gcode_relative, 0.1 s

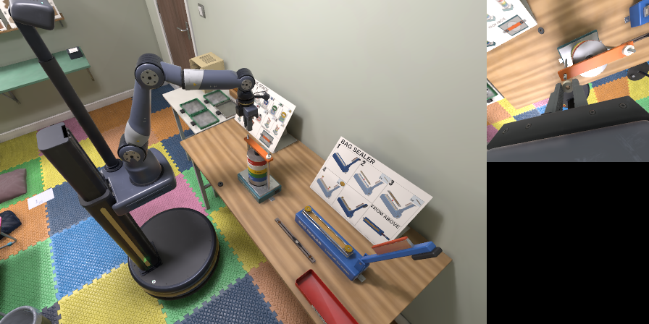R 522 -199 343, 1 -1 -100, -11 -99 1, 20. Base. Camera 46 -959 1051, 34 60 -72, 83 -55 -6

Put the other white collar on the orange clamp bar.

G91 G1 X1.5 Y-1.3 Z-1.0 A0.0 B0.0 C0.0 S9.8
M100 (base) 0.7 -0.6 0.0
